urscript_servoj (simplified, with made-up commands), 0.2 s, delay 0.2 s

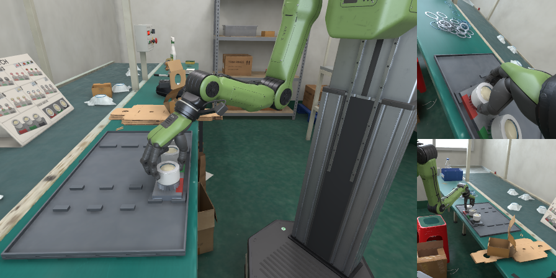R joints 8 2 100 -68 4, 534 -170 828, 5 0 -100, 100 -6 5, 49, tips 15 14 124, 24 78 125, 6 78 125, -10 43 56. Torso joints 747. Base. Camera 768 290 1150, -56 -71 -43, -79 61 1
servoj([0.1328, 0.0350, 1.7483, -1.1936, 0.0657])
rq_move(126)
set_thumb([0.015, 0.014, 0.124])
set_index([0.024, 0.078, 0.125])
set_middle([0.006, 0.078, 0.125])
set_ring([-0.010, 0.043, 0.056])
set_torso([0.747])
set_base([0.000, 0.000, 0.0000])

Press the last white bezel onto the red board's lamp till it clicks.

servoj([0.1294, 0.0351, 1.7581, -1.2124, 0.0649])
rq_move(160)
set_index([0.024, 0.079, 0.125])
set_base([0.000, 0.000, 0.0007])
